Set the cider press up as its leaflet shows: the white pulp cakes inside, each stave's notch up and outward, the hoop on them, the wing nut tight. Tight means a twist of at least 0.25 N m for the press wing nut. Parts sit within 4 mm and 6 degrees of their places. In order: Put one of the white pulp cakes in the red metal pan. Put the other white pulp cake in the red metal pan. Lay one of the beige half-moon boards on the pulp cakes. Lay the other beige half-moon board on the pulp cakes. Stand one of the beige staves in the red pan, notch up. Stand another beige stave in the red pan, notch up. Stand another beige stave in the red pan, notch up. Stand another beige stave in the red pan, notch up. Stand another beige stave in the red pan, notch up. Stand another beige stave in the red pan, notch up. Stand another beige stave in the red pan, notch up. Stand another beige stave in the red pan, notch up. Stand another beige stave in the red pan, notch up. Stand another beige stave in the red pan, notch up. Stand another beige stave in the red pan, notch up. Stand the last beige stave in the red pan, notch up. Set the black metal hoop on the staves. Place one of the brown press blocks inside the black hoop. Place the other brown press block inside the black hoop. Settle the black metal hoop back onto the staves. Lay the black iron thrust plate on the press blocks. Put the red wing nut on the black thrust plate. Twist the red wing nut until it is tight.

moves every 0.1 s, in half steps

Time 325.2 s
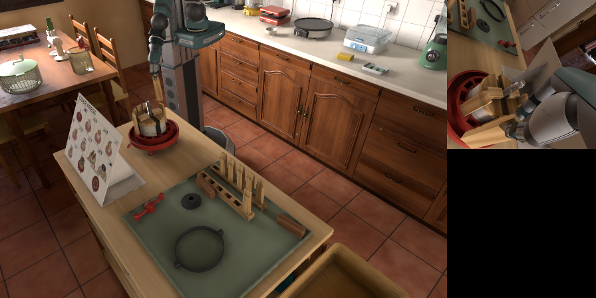C539 R422655573485599497489495401000t515538625i516558626m507545566e449547671

R482562431496502500500
R488550437
R493540451498500500500
R496532468
R499524482
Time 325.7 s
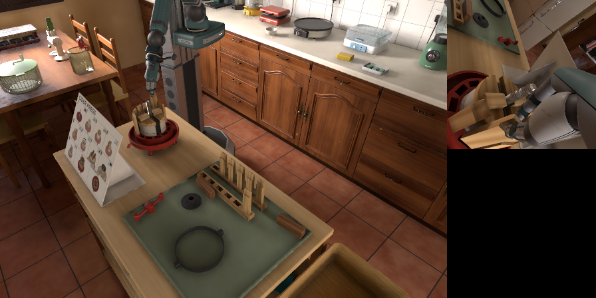C539 R419667560485599496489494401000t515538625i516558626m507545566e445559656

R500516492
R500508498
hold
R498500502
hold
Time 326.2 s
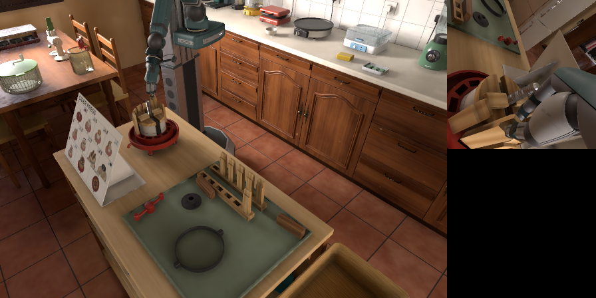C539 R419669559485599495489494401000t515538625i516558626m507545566e445560655

R502500500
hold
R502500498500498500500
R502504496502496502500
R502508496504496502500
